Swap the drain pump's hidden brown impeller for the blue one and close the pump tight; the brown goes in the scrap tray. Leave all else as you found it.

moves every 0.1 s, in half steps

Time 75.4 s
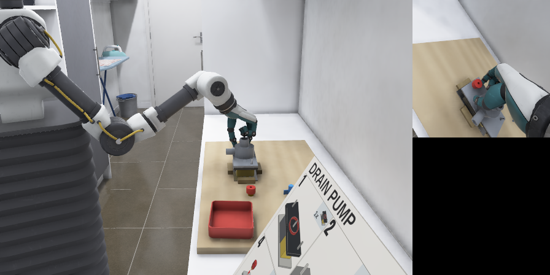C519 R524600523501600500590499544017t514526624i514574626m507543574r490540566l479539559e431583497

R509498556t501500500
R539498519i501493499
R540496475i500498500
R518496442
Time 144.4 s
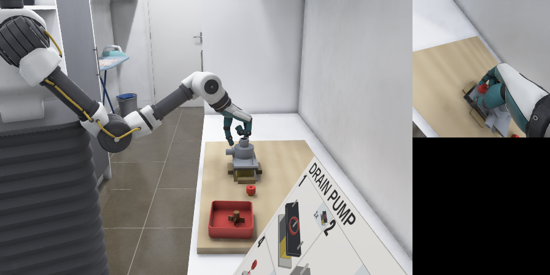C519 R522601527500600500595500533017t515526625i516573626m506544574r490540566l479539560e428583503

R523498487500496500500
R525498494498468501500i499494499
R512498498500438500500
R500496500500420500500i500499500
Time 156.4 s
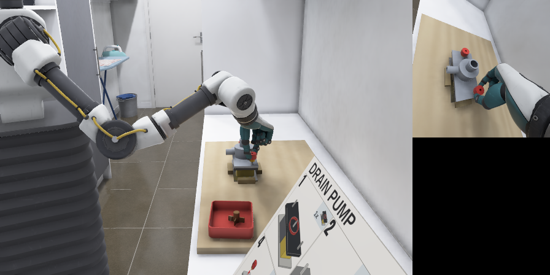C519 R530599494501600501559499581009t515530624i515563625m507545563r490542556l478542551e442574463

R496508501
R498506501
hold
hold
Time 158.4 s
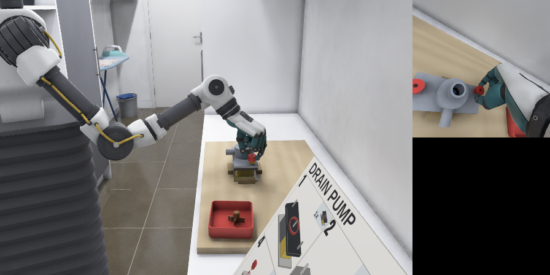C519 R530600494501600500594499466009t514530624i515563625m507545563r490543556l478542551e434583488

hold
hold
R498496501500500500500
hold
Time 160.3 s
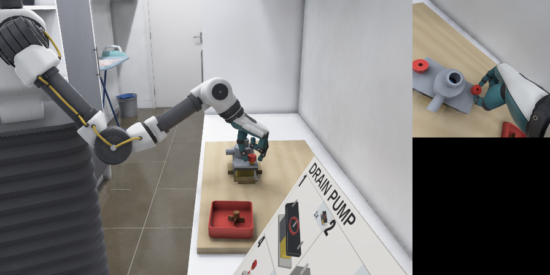C519 R531601492499600499600501498015t514525624i516566625m507544564r490542557l478541552e434583479

R503496537i499502500m500498507r500498506l501498505
R478496545m499500506r500499505
R461496516t504505500m499500502
R459496475m500500502r500500502l500500502
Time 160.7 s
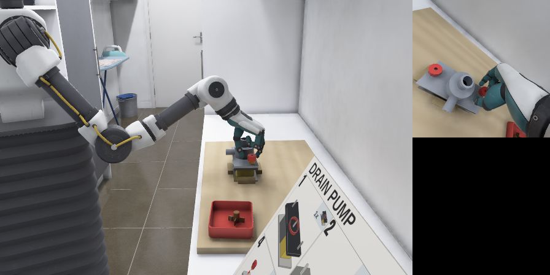C519 R528600497500600499600500499016t515525624i515569625m506543570r490540563l479539557e433584484

R486498448t501501500m500500502r500500502l500500502
R517498447i500495500m500500503r500500502
R536498480t500499500i500491499
R537496526i500496500r500500501l500500501
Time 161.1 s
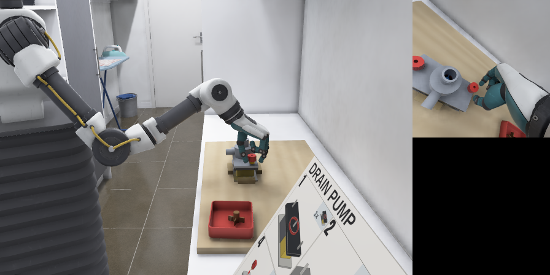C519 R532601490499600500600501499015t515526624i515568625m506543573r490540565l478539558e434583476

R509496556i500499500m500501501r500500501
R476496556t501501500
R456496520t505504500i500501500
R457496476
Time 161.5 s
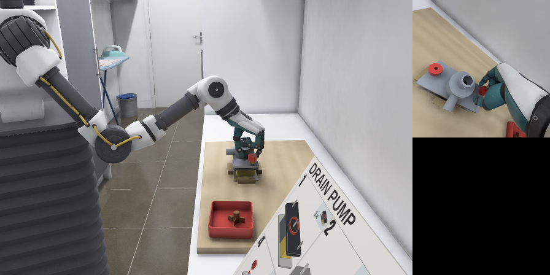C519 R528600497500600499600500499016t515525625i515569626m506544574r490540566l478539559e433584484

R485496446
R518498444i499496499
R537500478i499490499
R536496527
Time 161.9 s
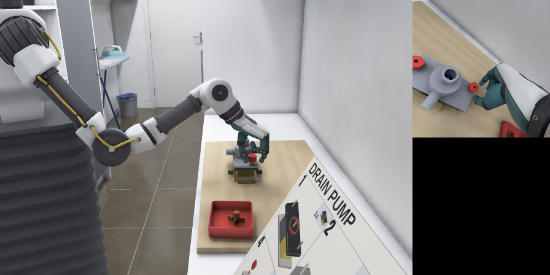C519 R532601490499600500600501499015t515526624i515568625m506544574r490540566l478539559e434583476

R507496556i500499500
R476496556
R457496522
R457496476
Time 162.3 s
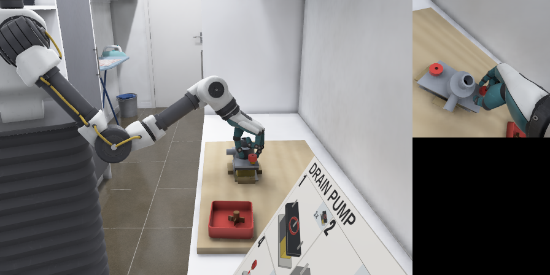C519 R527600498500600499600500499016t515525625i515569626m506544574r490540566l478539559e433584484

R487498445
R518498442
R536500474i499490499
R535496525
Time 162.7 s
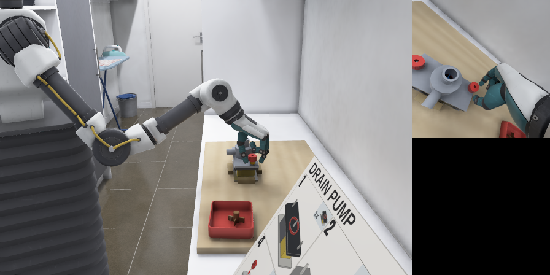C519 R532601490499600500600501499015t515526625i515568626m506544574r490540566l478539559e434583476

R507496556i500499500
R476494558i500501500
R457494522
R458496473
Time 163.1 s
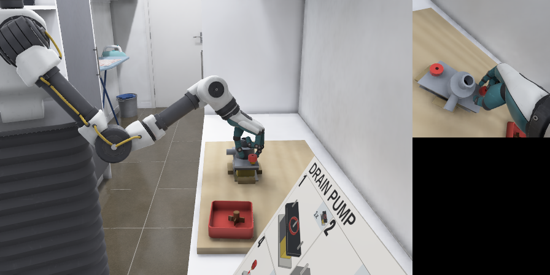C519 R527600497500600499600500499016t515525625i515569626m506544574r490540566l478539559e433584484

R487498443
R518500442i499496499
R535500477i499490499
R536496527
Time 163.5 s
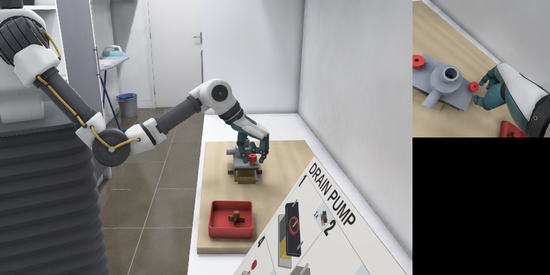C519 R531601490499600500600501499015t515526624i515568626m506544574r490540566l478539559e434583476

R509494556i500499500
R476496556
R456496520i500501500
R457498478
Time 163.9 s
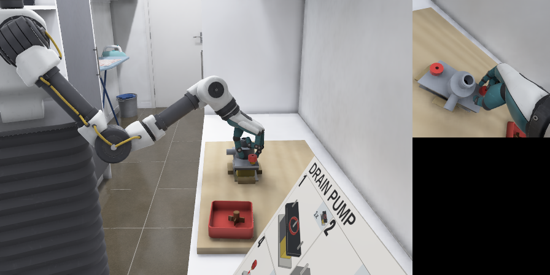C519 R527601497500600499600500499016t515525625i516569626m506544574r490540566l478539559e432584484

R489498457
R517498461
R519498473i499491499
R508496491i499493499
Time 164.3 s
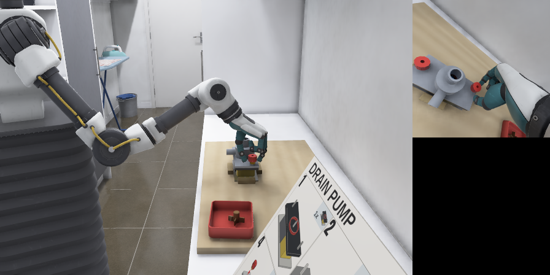C519 R530601491500600500600500499015t515526625i516568626m506544574r490540566l478539559e433584478

Ri499498500
Ri500501500
hold
hold
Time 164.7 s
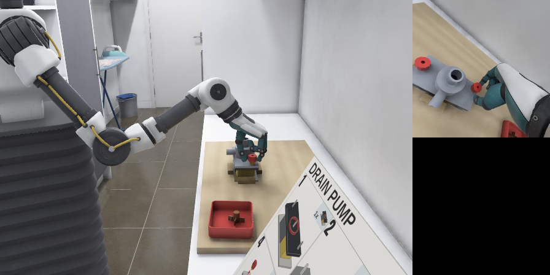C519 R530601492500600499600500499015t515526625i515568626m506544574r490540566l478539559e433584478

R513496508
R523496520502500499500
R508496537
R480496544
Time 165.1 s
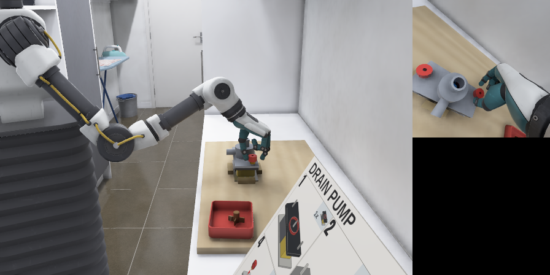C519 R532601496499600500600501499018t514523625i516568626m506544574r490540566l478539559e435582482

R459496517
R459496475
R486498448
R518498444
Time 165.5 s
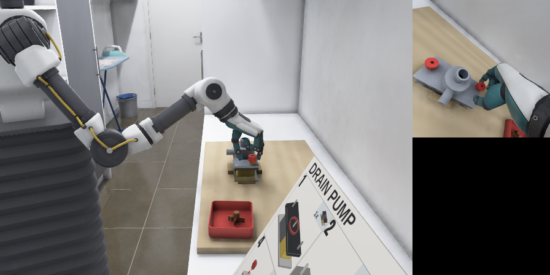C519 R528601492500600500600500499018t515525625i516574626m506544574r490540566l478539559e431585479

R535500479i499491499
R537496526
R509496556
R476494556t501501500i499500500
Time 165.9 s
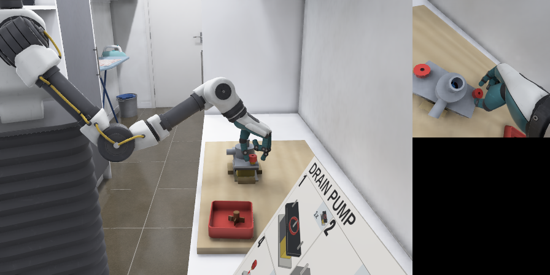C519 R532601496499600500600501499019t512522625i515568626m506544574r490540566l478539559e436582481

R457496522499500498500
R457496476
R487498445
R518498442i500497499
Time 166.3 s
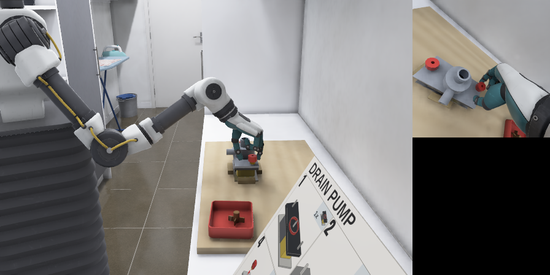C519 R528601493500600500600500499019t515525625i515574626m506544574r490540566l478539559e431585479

R537500476i499491498
R536496527i500496499
R510494558i500499500
R476496556
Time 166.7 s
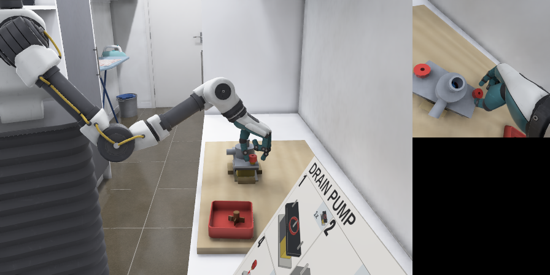C519 R532601496500600500600500499019t511522625i515568625m506544574r490540566l478539559e436582482

R457496522t506505499
R456498474
R487496443t500501500
R518498442t499499500
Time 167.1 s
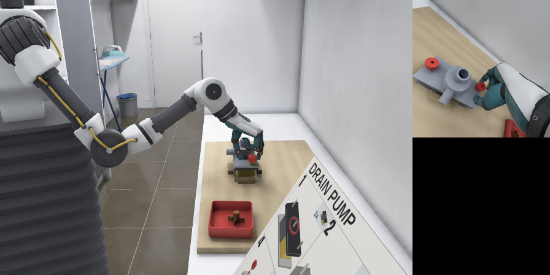C519 R528601492500600500600500499018t515526624i515574626m506544574r490540566l478539559e431585479

R535500479i499491499
R536496527
R509494556i500499500
R476496556
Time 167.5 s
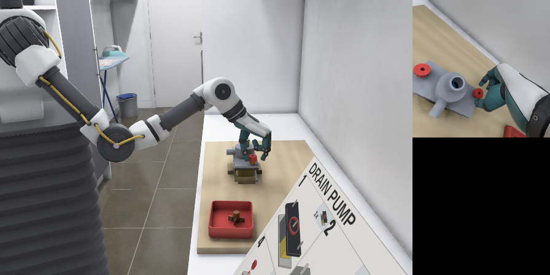C519 R532601496500600500600500499019t511522624i515568625m506544574r490540566l478539559e436582482

R457496522t506505500
R457498476
R487496443t501501500i500501500
R518498442i499498499
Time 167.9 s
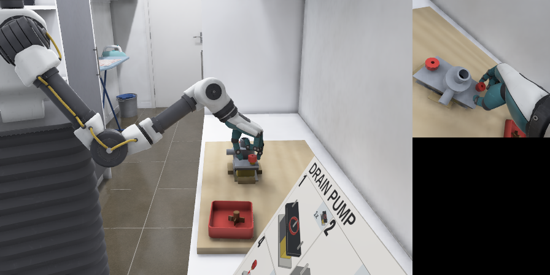C519 R528601492500600500600499499018t516526624i516574626m506544574r490540566l478539559e431585479

R537500476i499491498
R537496526
R507494556i500499500
R474496556t501501500
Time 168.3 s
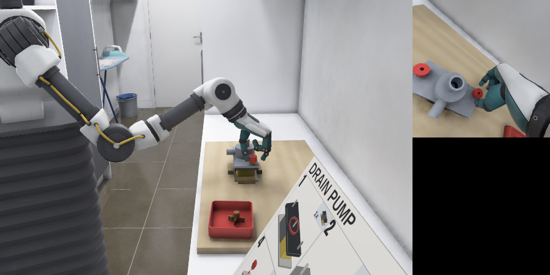C519 R532601496500600500600500499019t512522624i515568625m506544574r490540566l478539559e436582481

R455496523
R459496475
R487498445
R518500444
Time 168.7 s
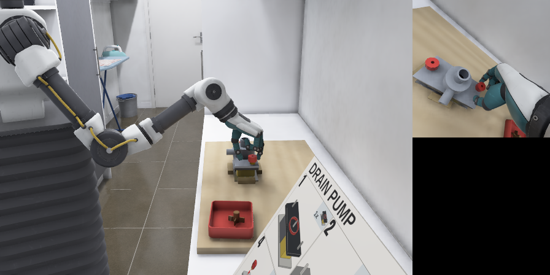C519 R528601493501600500600499499019t515525624i516574626m506544574r490540566l478539559e431585479

R537500476i499491499
R537494526
R507494556i500499500
R474496556i500501500
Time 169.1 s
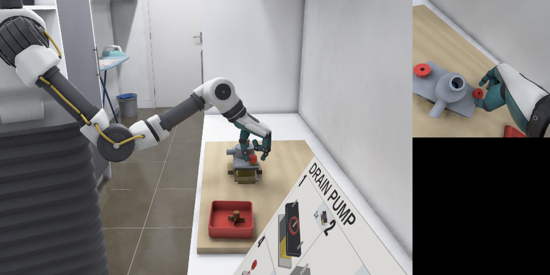C519 R532601496500600500600500499019t512522625i515568625m506544574r490540566l478539559e436582482

R456496520t506505500
R459496477t502502500
R489498457
R518500463
